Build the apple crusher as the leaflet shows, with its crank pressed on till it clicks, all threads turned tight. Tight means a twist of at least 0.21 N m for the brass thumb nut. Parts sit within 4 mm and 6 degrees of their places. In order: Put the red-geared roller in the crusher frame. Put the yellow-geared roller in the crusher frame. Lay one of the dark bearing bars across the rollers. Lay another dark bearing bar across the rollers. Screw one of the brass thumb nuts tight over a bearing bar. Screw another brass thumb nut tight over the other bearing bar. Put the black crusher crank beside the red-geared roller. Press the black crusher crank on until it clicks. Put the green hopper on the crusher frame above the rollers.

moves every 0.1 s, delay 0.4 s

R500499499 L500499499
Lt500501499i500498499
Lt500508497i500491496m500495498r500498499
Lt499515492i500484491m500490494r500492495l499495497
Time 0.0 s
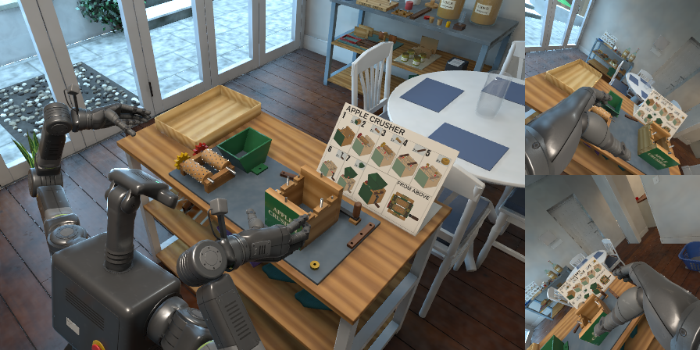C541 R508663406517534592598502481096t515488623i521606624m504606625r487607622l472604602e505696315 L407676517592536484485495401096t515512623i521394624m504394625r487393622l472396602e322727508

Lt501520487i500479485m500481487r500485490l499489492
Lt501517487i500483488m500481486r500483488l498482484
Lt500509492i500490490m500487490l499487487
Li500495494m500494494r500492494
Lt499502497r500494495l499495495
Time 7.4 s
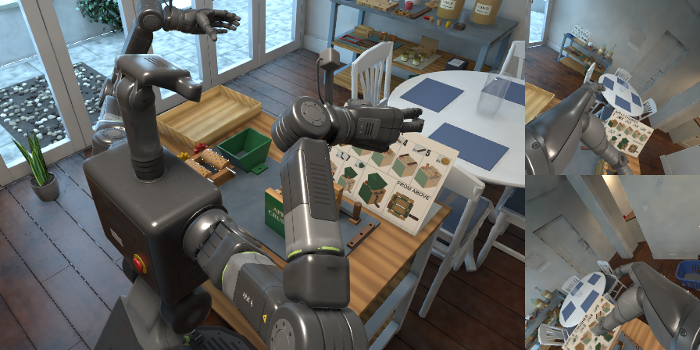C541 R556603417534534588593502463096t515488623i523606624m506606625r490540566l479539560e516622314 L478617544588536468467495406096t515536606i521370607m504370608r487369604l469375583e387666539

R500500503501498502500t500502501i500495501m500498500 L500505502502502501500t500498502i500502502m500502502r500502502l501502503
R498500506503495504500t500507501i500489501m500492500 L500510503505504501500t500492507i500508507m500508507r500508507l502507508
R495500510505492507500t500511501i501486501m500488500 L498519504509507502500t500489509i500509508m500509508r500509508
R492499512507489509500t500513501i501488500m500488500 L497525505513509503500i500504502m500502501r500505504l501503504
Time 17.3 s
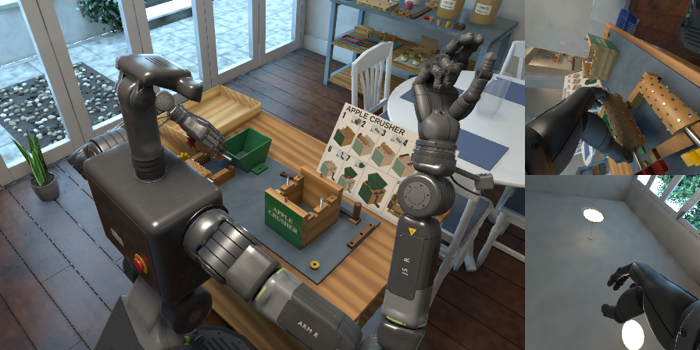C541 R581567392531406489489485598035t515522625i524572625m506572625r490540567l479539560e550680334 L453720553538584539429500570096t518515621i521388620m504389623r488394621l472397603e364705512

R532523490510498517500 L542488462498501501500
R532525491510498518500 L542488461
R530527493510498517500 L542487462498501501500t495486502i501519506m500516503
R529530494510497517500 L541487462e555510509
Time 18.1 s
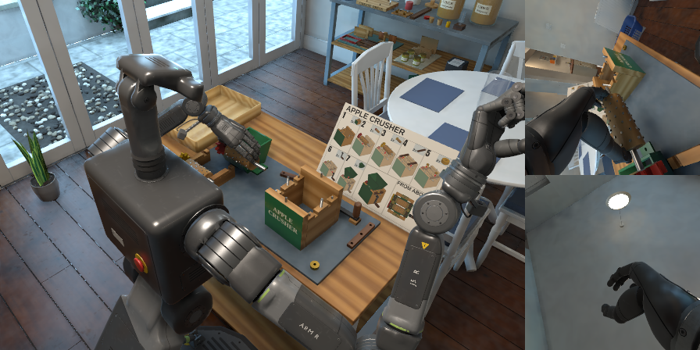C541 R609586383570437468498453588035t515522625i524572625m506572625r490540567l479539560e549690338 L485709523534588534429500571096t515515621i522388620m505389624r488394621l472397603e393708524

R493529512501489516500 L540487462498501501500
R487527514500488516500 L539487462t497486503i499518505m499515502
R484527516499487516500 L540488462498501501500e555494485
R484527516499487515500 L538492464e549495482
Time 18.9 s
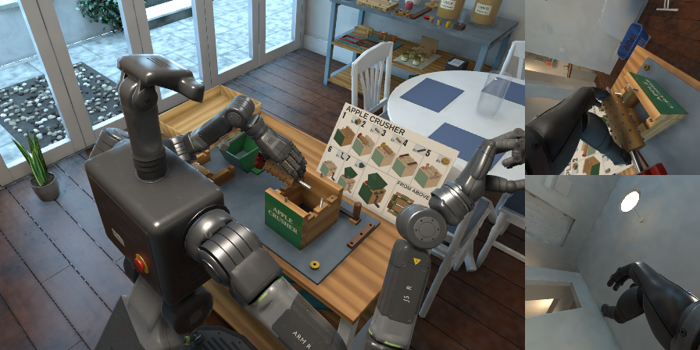C541 R614613389597480484503446584035t515522625i524572625m506572625r490540567l479539560e541692330 L519701491531590530430500572096t515517620i522389621m505390624r488394621l472397603e439707519

R496505505 L498511501
R498501502500499501500 L499503501
R499499500 Lt499485503i499518505m499515502
L499499500
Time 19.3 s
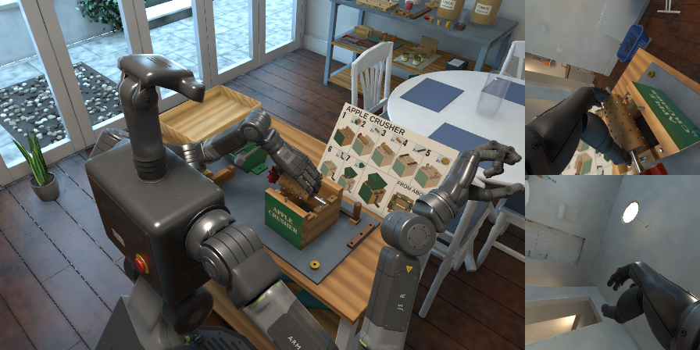C541 R609623394600496498499446584035t515522625i524572625m506572625r490540567l479539560e538693327 L526711485530591529430501572096t515517620i522389621m505391624r488394621l472397603e438712515

hold
hold
hold
hold
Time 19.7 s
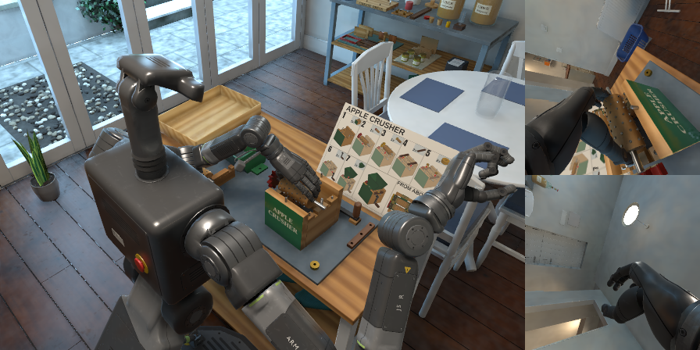C541 R609624395600498500499446584035t515522625i524572625m506572625r490540567l479539560e538693327 L526713485531591529430501572096t516517621i522389621m505391624r488394621l472397603e438712515

hold
R498498500 L498498500
hold
Lt496485503
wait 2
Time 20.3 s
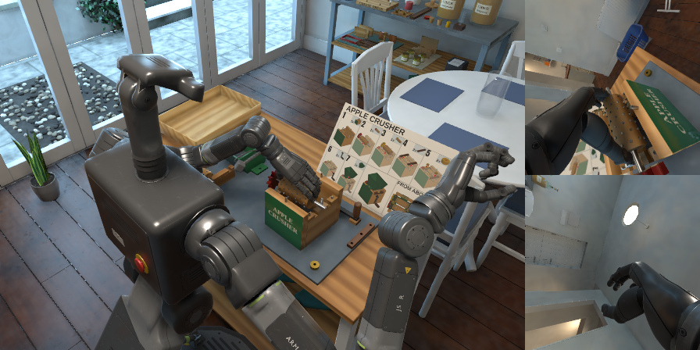C541 R609624395600498499499446584035t515522625i524572625m506572625r490540567l479539560e538693327 L525713485531591529430501572096t517517621i521389621m505391625r488394621l472397603e438712515

L499504500501501500500
L499511500
L498516500
L498516501
L499514501
L499511501
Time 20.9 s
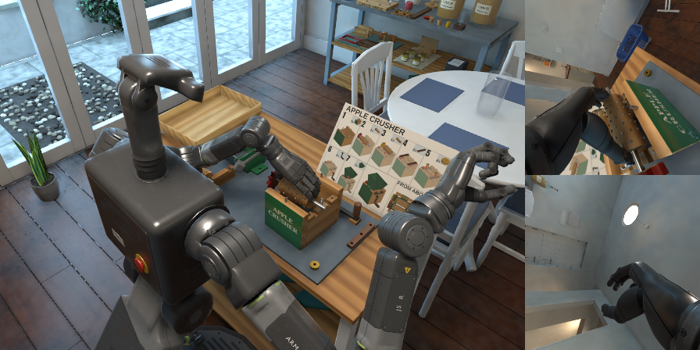C541 R609624395600498499499446584035t515522625i524572625m506572625r490540567l479539560e538693327 L525714485531591529431500572096t517517621i521389621m505391625r488394621l472397603e436713515

L499510500
L499509500
L499505500
hold
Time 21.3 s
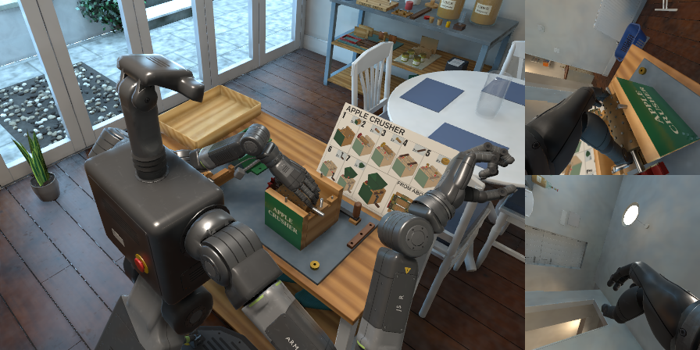C541 R609624395600498499499446584035t515522625i524572625m506572625r490540567l479539560e538693327 L525721485531590529431500572096t516517621i521389621m505391625r488394621l472397603e433716513

L498499500500500500500
hold
L499499500i499519505m500516502
Lt499492502i500510503m500508501
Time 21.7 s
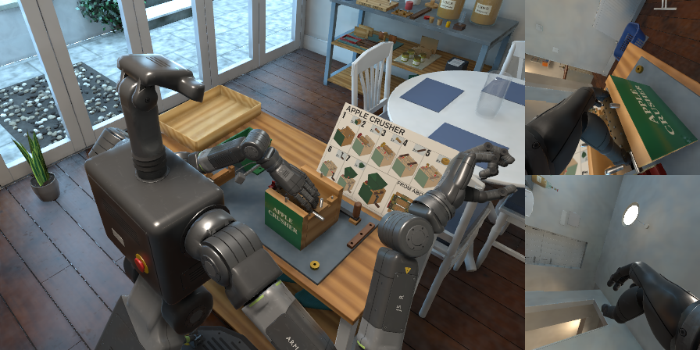C541 R609624395600498499499446584035t515522625i524572625m506572625r490540567l479539560e538693327 L525724485531590529431500572096t514517620i521389621m504391624r488394621l472397603e432717513

L500499499t501500500i501500500m501500500
L501499499t500501499i500499499m500499499r500499500l500499500
Lt500501499i500499499m500499499r500498500l500498499
Lt499501499i499498499m500498499r500497499l500497498
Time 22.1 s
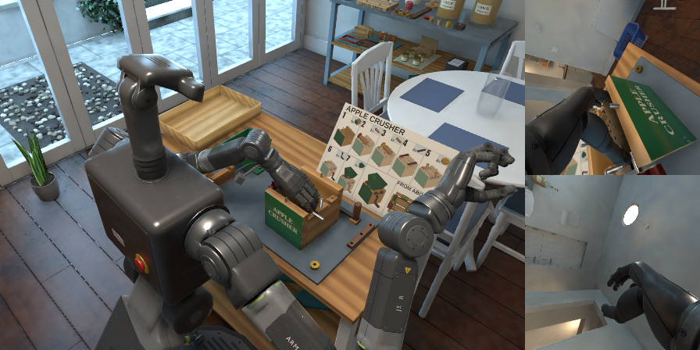C541 R609624395600498499499446584035t515522625i524572625m506572625r490540567l479539560e538693327 L525724485531590530431500572096t514517620i521389621m504390624r488394621l472397603e432717513

L499499500t499502498i500497498m500497498r500497499l500496497
Lt499503498i500497498m500497498r500496498l500496497
Lt500502499
hold
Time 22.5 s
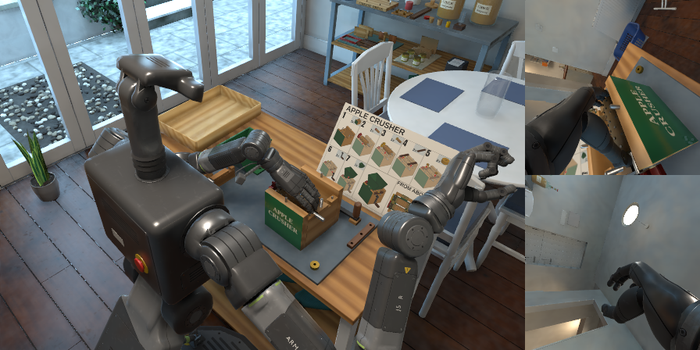C541 R609624395600498499499446584035t515522625i524572625m506572625r490540567l479539560e538693327 L526724485531591529431500572096t515520619i522387620m505388623r487392621l472396602e433717513

hold
R497503504499498502500 L499492501t500501499i500496498m500495496r500495497l499492494
R494508506499496505500 L499483500t499502498i500496497r500493495l500492494
R491515510499493509500 L500474500t498502499i500497498m500497497
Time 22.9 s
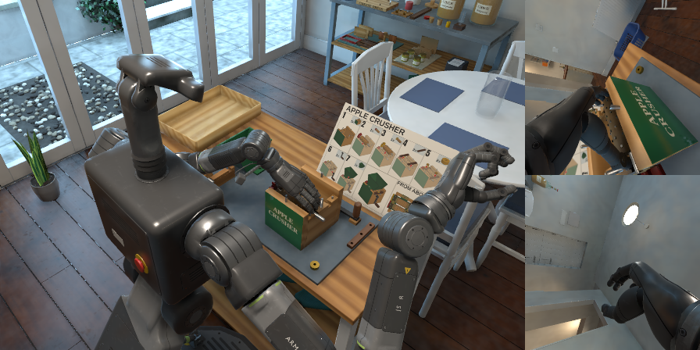C541 R609624395600498499499446584035t515522625i524572625m506572625r490540567l479539560e538693327 L526724485531590529431500572096t514522617i521384618m505386621r487388619l473395602e433717513

R489520512500490511500 L499470501t501501499i500501500
R487524515499488513500 L494463505l499496497
R487526516499488514500 L486462510499500501500e508485510
R487527517499487515500 L473478519i500500501l499496497
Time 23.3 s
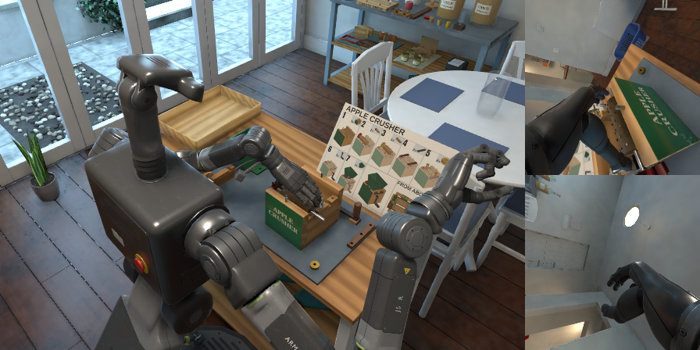C541 R607627397600504505498447585035t515522625i524572625m506572625r490540567l479539560e537693326 L526719485531590530431500572096t513524616i521381615m505381618r487382615l473390598e435714514

R487527517499487515500 L461499527498499502500l499497497
R486526516499487515500 L455513531498499503500
R486526516499487515500 L454515532497499503500
R488527516499487515500 L455515531497500503500
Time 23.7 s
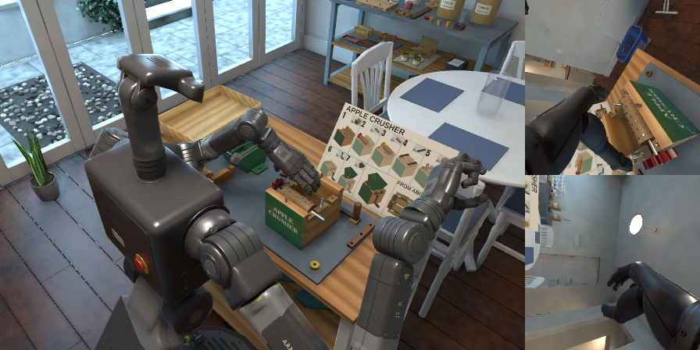C541 R602639403595523521494447584035t515522625i524572625m506572625r490540567l479539560e534694324 L520706488530591529431500572096t515524616i521382616m505382618r487381614l473387596e437709518

R489528517499487515500 L456515531e445502504
R489528517499487515500 L456515531498499502500e446500500
R489528517499487515500 L455515532498499503500
R488527517499487515500 L455515532498499503500
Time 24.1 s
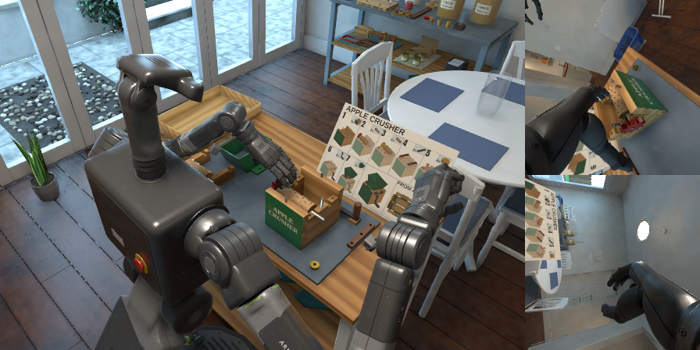C541 R596651410583542537490446583035t515522625i524572625m506572625r490540567l479539560e533695323 L502711501527593526430500572096t515524616i521382617m505382618r487381614l473387596e415711523

R488528517499487515500 L455516532498499503500
R489528517499487515500 L456515532497499503500
R490528517499487515500 L456515532e454486489
R490528518499487515500 L456515532498500503500
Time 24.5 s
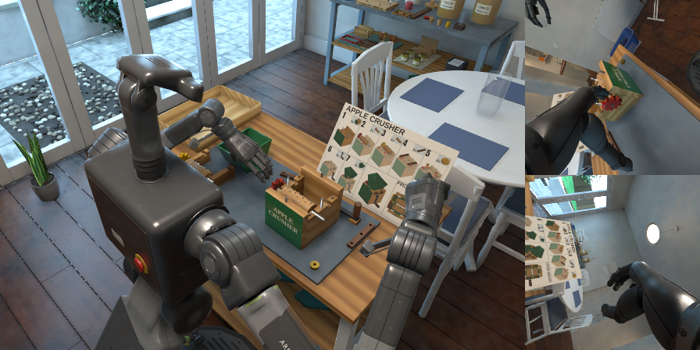C541 R591663417564558550486444582035t515522625i524572625m506572625r490540567l479539560e532695323 L484717513524594524430500571096t515524616i521382617m505382618r487381614l473387596e392710523

R489528518499487515500 L456516531498500503500
R490529517499487515500 L457515531498499503500
R490528517499488514500 L457515531498499503500
R491527516499488513500 L458514530498499503500
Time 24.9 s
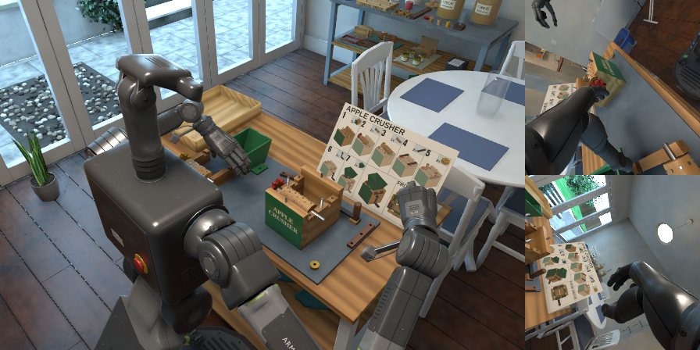C541 R586675425540570559484442580035t515522625i524572625m506572625r490540567l479539560e534694324 L466724526521596520429500571096t515524616i521382617m505382618r487381614l473387596e372704519

R492525515499489512500 L462513527498499502500
R494519512499492510500 L472510520498499502500
R496512509499495507500e506500506 L481507514499500502500
R498506504500497503500e503499502 L490503507
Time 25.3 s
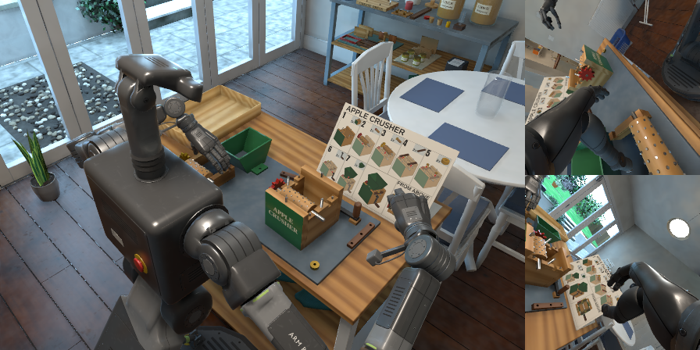C541 R581687432515576563482439577035t515522625i524572625m506572625r490540567l479539560e537695328 L449730539518597518429500570096t515524616i521382617m505382618r487381614l473387596e360698514

R500502501500499501500e501499501
hold
hold
hold
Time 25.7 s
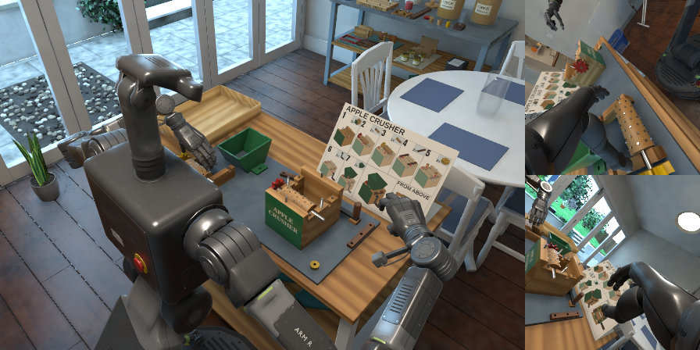C541 R578693435501577564481438576035t515522625i524572625m506572625r490540567l479539560e540696330 L440733545516597516428500570096t515524616i521382617m505382618r487381614l473387596e357697512

hold
hold
R501500500 L501500501
R502501500 L502500501
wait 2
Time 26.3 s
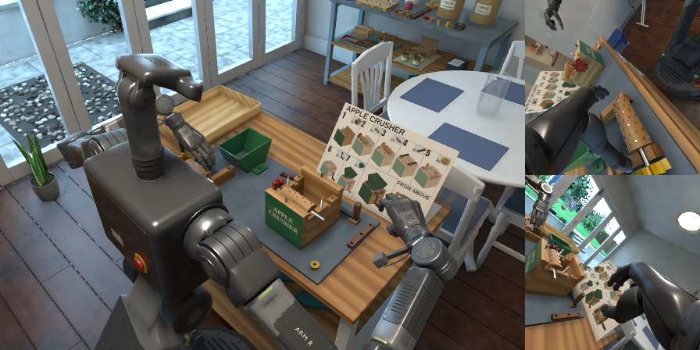C541 R578693435501577564481438576035t515522625i524572625m506572625r490540567l479539560e540696331 L440733545516597516428500570096t515524616i521382617m505382618r487381614l472387596e357697512

hold
L501505500
L501511500
L501517500
L501519500
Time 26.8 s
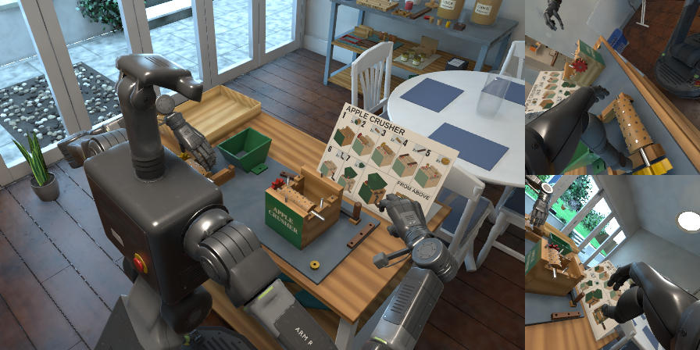C541 R579694435501577564481438576035t515522625i524572625m506572625r490540567l479539560e540696331 L440733545516597516428500570096t515524616i521382617m505382618r487381614l472387596e357697512

L501517499
L500513500
L500508500
hold
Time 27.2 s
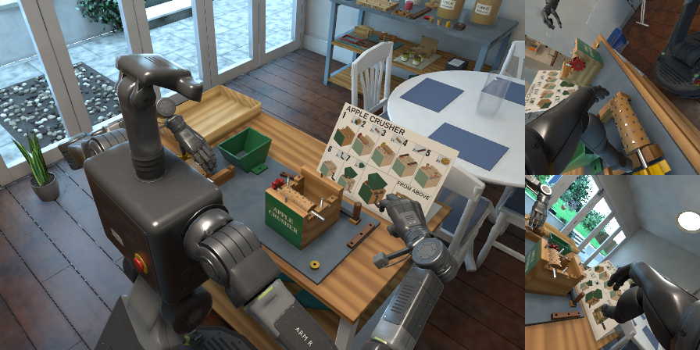C541 R579694435501577564481438576035t515522625i524572625m506572625r490540567l479539560e540696331 L440738545516597516428500570096t515524616i521382617m505382618r487381614l472386595e357699511

hold
hold
Lt500496503i500507504m499504503r500504503l500505504
hold
